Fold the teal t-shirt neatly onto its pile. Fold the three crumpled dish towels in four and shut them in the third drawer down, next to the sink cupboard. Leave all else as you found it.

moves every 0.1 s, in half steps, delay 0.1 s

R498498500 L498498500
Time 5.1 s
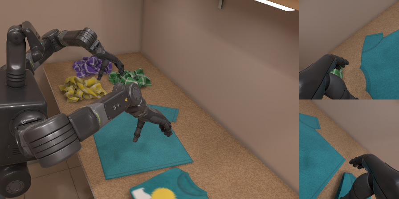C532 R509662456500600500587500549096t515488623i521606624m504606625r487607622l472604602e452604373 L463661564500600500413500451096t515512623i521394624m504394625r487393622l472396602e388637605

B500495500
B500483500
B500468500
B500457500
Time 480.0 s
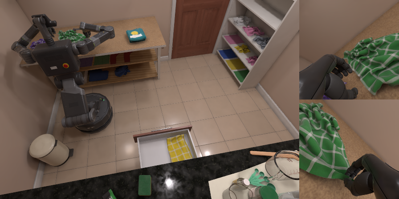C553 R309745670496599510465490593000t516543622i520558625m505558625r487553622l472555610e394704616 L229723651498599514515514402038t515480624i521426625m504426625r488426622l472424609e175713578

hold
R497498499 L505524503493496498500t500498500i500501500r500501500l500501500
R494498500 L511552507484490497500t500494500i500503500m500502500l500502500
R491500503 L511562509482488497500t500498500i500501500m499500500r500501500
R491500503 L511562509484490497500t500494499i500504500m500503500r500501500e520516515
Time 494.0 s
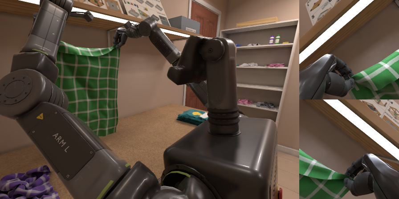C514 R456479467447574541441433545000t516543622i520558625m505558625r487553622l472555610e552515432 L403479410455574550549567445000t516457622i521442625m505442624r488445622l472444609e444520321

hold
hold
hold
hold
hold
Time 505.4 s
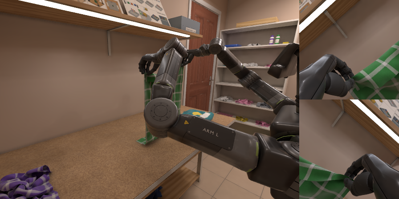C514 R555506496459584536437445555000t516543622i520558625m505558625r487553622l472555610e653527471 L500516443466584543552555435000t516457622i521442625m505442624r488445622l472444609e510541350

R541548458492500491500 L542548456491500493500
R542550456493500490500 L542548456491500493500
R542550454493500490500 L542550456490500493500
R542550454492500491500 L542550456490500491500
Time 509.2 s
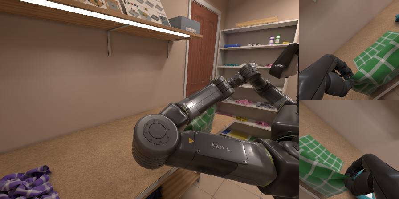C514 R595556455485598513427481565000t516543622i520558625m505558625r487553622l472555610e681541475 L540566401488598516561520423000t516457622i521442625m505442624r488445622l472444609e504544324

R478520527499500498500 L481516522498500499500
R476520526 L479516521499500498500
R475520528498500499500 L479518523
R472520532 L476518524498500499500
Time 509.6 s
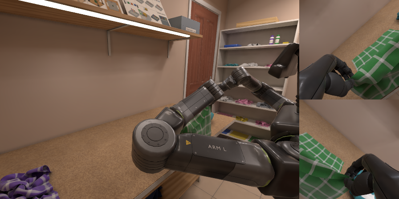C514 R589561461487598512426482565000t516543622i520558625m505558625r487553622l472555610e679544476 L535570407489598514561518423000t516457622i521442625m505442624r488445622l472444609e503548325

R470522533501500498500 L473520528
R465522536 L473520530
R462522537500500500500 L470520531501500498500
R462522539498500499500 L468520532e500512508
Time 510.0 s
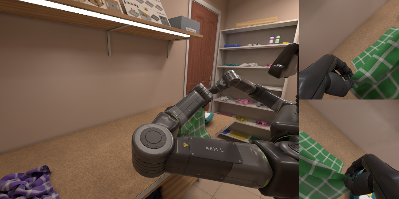C514 R582567469488599511426484565000t516543622i520558625m505558625r487553622l472555610e676548477 L529575413490599513561516423000t516457622i521442625m505442624r488445622l472444609e503551327

R461524541e478510504 L467520534498500499500e499508510
R459526542 L465520536
R461526541500500500500 L465522536
R462532539 L465526534501500498500
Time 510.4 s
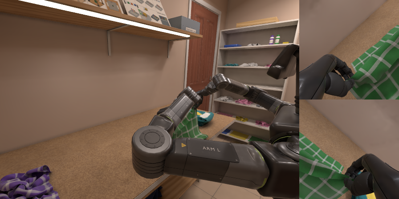C514 R573573478489599510426486565000t516543622i520558625m505558625r487553622l472555610e671551478 L522580421490599511561515422000t516457622i521442625m505442624r488445622l472444609e503554329

R462532539500500500500 L468528532499500498500
R462536537498500499500 L468530532
R467540534 L470532531500500500500
R470542533501500498500 L473532530498500499500
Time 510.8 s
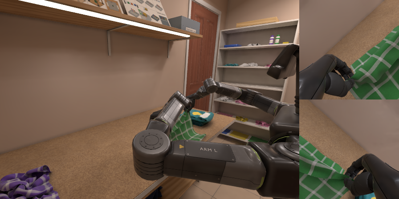C514 R565581487491599508425488565000t516543622i520558625m505558625r487553622l472555610e665555479 L514587429492599510562513422000t516457622i521442625m505442624r488445622l472444609e503558332

R470544531499500498500e475514499 L473534528e503510518
R471544529 L474534526499500498500
R474544526 L476534524
R476544524500500500500 L477534522
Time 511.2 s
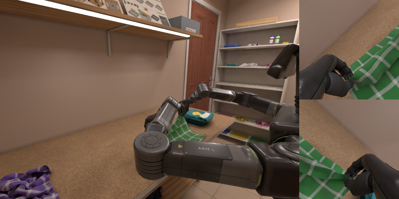C514 R558591494492599507425489565000t516543622i520558625m505558625r487553622l472555610e659558479 L508595436493599508562511422000t516457622i521442625m505442624r488445622l472444609e504561336

R479542523499500498500 L477532521498498499500
R479538521 L482530520
R480536519 L484528518
R482534518500502500500 L484526514500500500500
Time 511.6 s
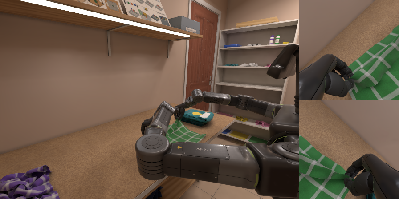C514 R553601499494600506425491565000t516543622i520558625m505558625r487553622l472555610e654563478 L504603440494600507562509422000t516457622i521442625m505442624r488445622l472444609e505564340

R485532516498502499500 L485526515499500498500
R485530515 L488526513
R485530515501500498500 L488524511
R488526511e480506496 L489522509500500500500
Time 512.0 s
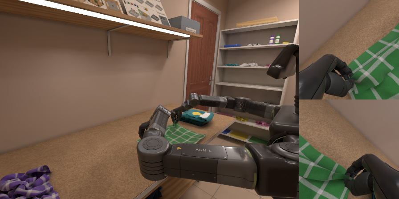C514 R550608503494600505425493566000t516543622i520558625m505558625r487553622l472555610e650566477 L500609444495600506562508422000t516457622i521442625m505442624r488445622l472444609e505567343

R494514507500500500500 L494514507
hold
hold
hold
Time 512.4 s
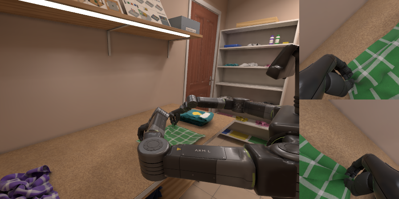C514 R548611505495600505425493566000t516543622i520558625m505558625r487553622l472555610e648567477 L499611445496600506562507422000t516457622i521442625m505442624r488445622l472444609e506569344

R501498498
hold
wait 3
R500496500t500507498i500493498 L499498498501500502500t501492498i499507498m500502500
R497496503503500503500t500506498 L496496499505500504500t500493498
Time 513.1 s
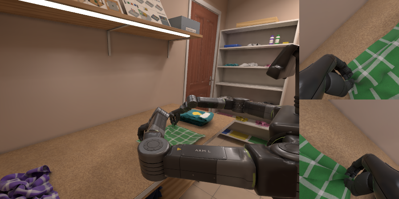C514 R548611505495600505425493566000t516543622i520558625m505558625r487553622l472555610e648567477 L499611445495600506562508422000t516457622i521442625m505442624r488445622l472444609e506569344

R497496503t500503499i500495498m500498499r500502500l500502500 L498496501507500506500t500497499i500504498m500501500r500499500l500498500
R497498503503500503500t499496501i500499499m499501500r500505500l500505500 L498496501507500506500t500504501i500500499m500499500r500496500l500495500
R497496503503500505500t499489502i500504500m499505500r500508500l500508500 L500496500505502504500t499513502i500494500m500494501r500492499l500494500e499498496
R497496503503500505500t499490502i500503500m500503500 L500496500507500504500t499510502i500496501m499497501r500494500l500494500e499498496
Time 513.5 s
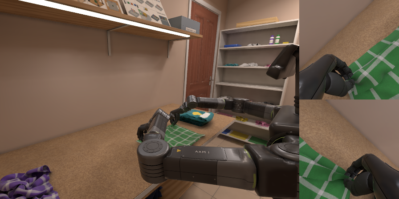C514 R547611506493599507425490566002t516541623i521558625m504558625r488557622l472559610e648567477 L498611446492599510562513423002t516459623i521442624m504441625r488443622l472441609e506570343

R497496503503500503500t499489501i500507500m500507500r500508500l501507500 L500496500507500506500t500512501i500492501m500493500r500491500l500492500
R497498503503500503500t500496500i500503500m500502500r500503500l500503500 L501498498507500506500t500504500i500498500m500498500r500497500l500496500
R495498503503500505500t500494500i500506500m500506500r500506500l500506500 L501496496507500504500t500507500i500494500m500493500r500493500l500493500
R497496503503500505500t500497500i500503500m500502500r500503500l500503500 L503496497507500504500t500502500i500498500m500498500r500498500l500498500
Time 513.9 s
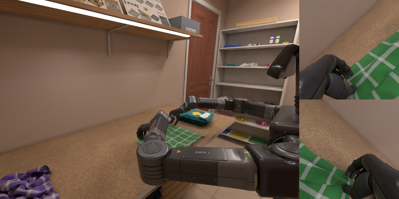C514 R546611507490599509426486566019t515530624i521564625m504564625r487564622l473566610e648568477 L498611446488598515561519423021t515471624i521435625m504435625r488435621l472433609e505570341

R497496503503500503500t500494500i500506500m500506500r500506500l500506500 L503496497507500506500t500507500i500493500m500494500r500493500l500493500
R498496501503500503500t500497500i500502500m500502500r500502500l500503500 L503496497505500505500t500502500i500498500m500498500r500498500l500498500
R498498501503500503500t500495500i500505500m500505500r500505500l500505500 L503496497505500505500t500507500i500493500m500494500r500494500l500493500
R497496503503500503500t500497500i500503500r500503500 L503494497507500504500t500502500i500498500m500498500r500498500l500498500
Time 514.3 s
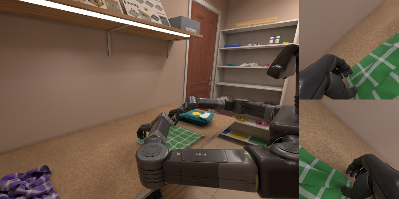C514 R545611508487599511426483565030t515524624i521569625m504569625r487570622l473572610e648568477 L498610446484597519560525424032t515477624i521430625m504430625r488429622l472427610e505571339

R497496503503500503500t500495500i500505500m500505500r500505500l500505500 L503494497507500504500t500507500i500493500m500493500r500494500l500493500
R496496501503500505500 L505496497507500504500m500495500r500495500
L505498497503500503500
R500498500502500501500r500501500 Li500499500
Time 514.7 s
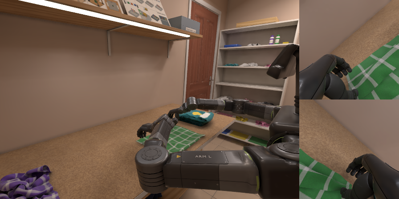C514 R544610509484598513427480565040t515520624i521574625m504574625r487575622l473577610e648569477 L498610446481595524559531426046t515483624i521423625m504423625r488422622l472420610e505572338

hold
hold
R502496499
L501496498
hold
R502496499 L501496498
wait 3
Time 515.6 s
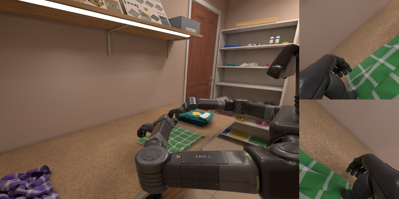C514 R544610509485598514427479565041t515519624i521575625m504575625r487576622l473577610e648569477 L498609445481595524559531426047t515484624i521422625m504422625r488422622l472420610e505572337

R500500500501500502500 L503500503
R500502500503500503500 L505504505
R498504499503500503500 L507508506
R498504501503500503500 L504506507
R493504502 L497502512
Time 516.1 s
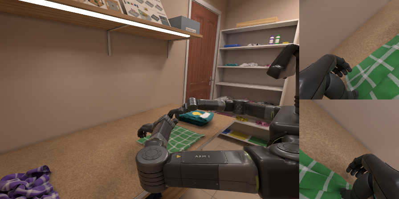C514 R543611510483597515427477564041t515519624i521575625m504575625r487576622l473577610e649570477 L499611447481595524559531426047t515484624i521422625m504422625r488422622l472420610e505573339

R490500505501500502500 L489500518
R488498507501500502500 L484498518
R488498507501500502500 L482496518
R488498507501500502500 L484496518
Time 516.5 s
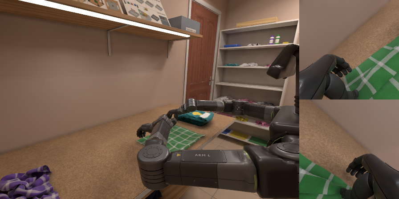C514 R541612511481597516427475564041t515519624i521575625m504575625r487576622l473577610e647571476 L497611450481595524560530426047t515484624i521422625m504422625r488422622l472420610e506574342

R488496505503500503500 L484496518e505494520
R488496505 L482496518e505492518
R486498504 L482498518
R483498495 L484500518
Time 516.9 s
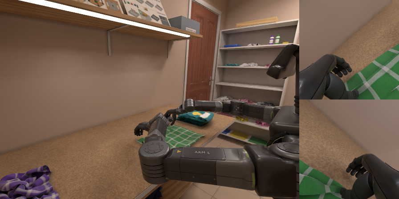C514 R538612513480596518428473564041t515519624i521575625m504575625r487576622l473577610e644571475 L493611455481595524559530426047t515484624i521422625m504422625r488422622l472420610e507572345

R478498483 L482498520
R475496478 L482496520
R476496476 L480496519
R478496477 L482496520
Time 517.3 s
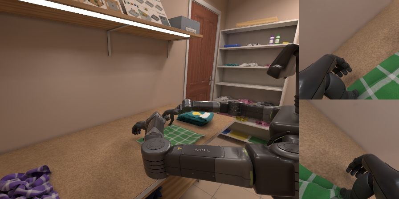C514 R533612511480596518428473564041t515519624i521575625m504575625r487576622l473577610e639571474 L489611459481595524559530425047t515484624i521422625m504422625r488422622l472420610e509572350

R478498477 L482496520
R478498477e474496490 L482498520
R477498479e476496491 L482496518
R487496488e483498493 L489496509
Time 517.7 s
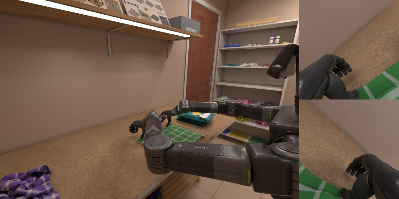C514 R528612506480596518428473564041t515519624i521575625m504575625r487576622l473577610e634571472 L484611464481595524560530426047t515484624i521422625m504422625r488422622l472420610e511572354

hold
hold
R503498497 L502498499
hold
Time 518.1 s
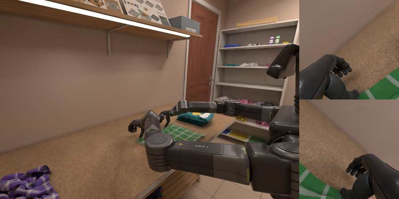C514 R526612504480596518428473564041t515519624i521575625m504575625r487576622l473577610e633571471 L483611465481595524559531426047t515484624i521422625m504422625r488422622l472420610e511572356

R501494498 L502496499
R499480496501498502500 L505482495500502500500
R496466491503496505500 L509468490500504500500
R496466484505494504500 L515468485502506501500
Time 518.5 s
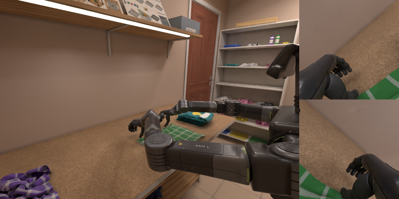C514 R525609504479596518427472563041t515519624i521575625m504575625r487576622l473577610e633570472 L483609465481595524559530425047t515484624i521422625m504422625r488422622l472420610e511571356

R495474476503494503500 L520478483500506500500e490488483
R496486463501494502500 L526490474500506500500e488492476
R499496452500492500500 L533494466500508500500
R503500440500492500500 L537498459500510500500
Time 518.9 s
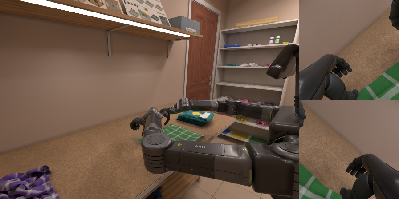C514 R524605498476595519425469559041t515519624i521575625m504575625r487576622l473577610e634569472 L488605461482595525555531422047t515484624i521422625m504422625r488422622l472420610e508569351

R507502440500492500500 L538498461500508500500
R510502449500492500500 L532502468500506500500
R510506463e508502502 L526506476498506499500
R509518476e504506501 L518518482
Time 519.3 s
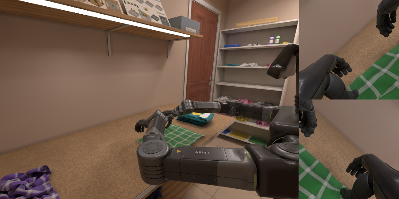C514 R525606486475595518422469554041t515519624i521575625m504575625r487576622l473577610e636571473 L495606453483595527550531420047t515484624i521422625m504422625r488422622l472420610e506570342

R509526484 L512524487
R507520491500498500500 L508516494
hold
L502498499
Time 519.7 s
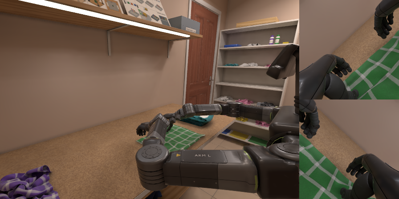C514 R526610483474595518422469554041t515519624i521575625m504575625r487576622l473577610e637573473 L497610451484595526550531419047t515484624i521422625m504422625r488422622l472420610e505572340

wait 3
L502498501
R501498498
hold
L502498499
R502498501
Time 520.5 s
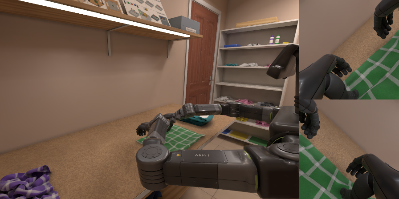C514 R526610483474595518421469553041t515519624i521575625m504575625r487576622l473577610e637573473 L497610451484595526550531419047t515484624i521422625m504422625r488422622l472420610e505572340

hold
R502500499 L502500499
R505504495 L502504499
R506508493 L502508501
R508508494 L500508500
R502506499 L497506503
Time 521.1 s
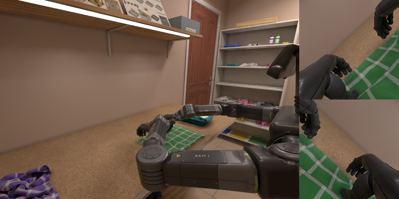C514 R527611483474595518421469554041t515519624i521575625m504575625r487576622l473577610e638573473 L497611451484595526550530419047t515484624i521422625m504422625r488422622l472420610e505573340

R493502509 L491502510
R485502515t500499500 L485502516e504494516
R482502520 L480502519
R482502520t500499500 L480502519
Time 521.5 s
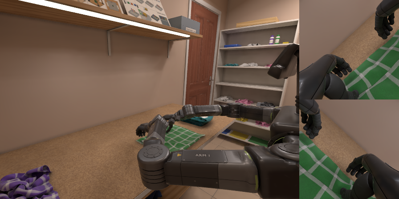C514 R526612483474595518421469553041t515519624i521575625m504575625r487576622l473577610e636574472 L496612453484595526550530419048t515485624i521422625m504422625r488422622l472420610e506573342

R484502518 L482502518t500499500
R490502514 L485502515
R494502507t500501501 Lt500498501
Rt500502501
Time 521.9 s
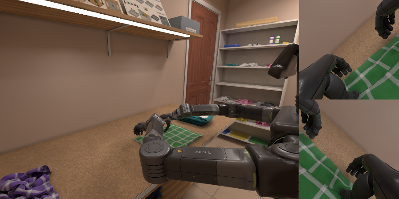C514 R522612488475595517421469554043t515517624i521575625m504575625r487576622l473577610e633573471 L492612457484595526550530419048t515485624i521422625m504422625r488422622l472420610e507572345

hold
Rt500503500 Lt501498500
R504498501499502498500t500504499r500496500l500497499 L499498498500498500500t501496499i500502500m500501500r500505500l500504500
R506492500495506495500t500508499i500497500m500499500r500494500l500495499 L502490494495494496500t501492499i500504500m500502500r500506500l500506500
